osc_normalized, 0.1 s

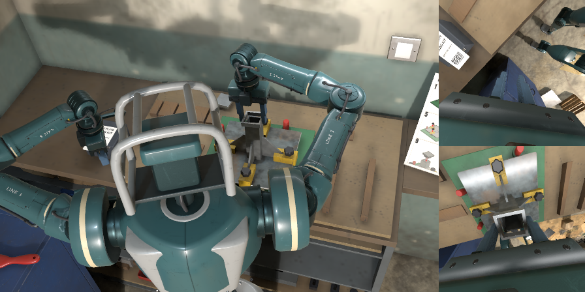R 467 -168 220, -14 -6 -99, -33 -94 11, 57. L 367 268 221, 0 0 -100, -97 -24 0, 24. Base. Camera -547 -120 1280, 65 4 -76, -4 -99 -9

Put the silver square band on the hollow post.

[-0.004, -0.002, -0.007, 0.012, -0.028, 0.001, 0.13, 0.000, 0.000, 0.000, 0.000, 0.000, 0.000, 0.57, 0.000, 0.000, 0.000]
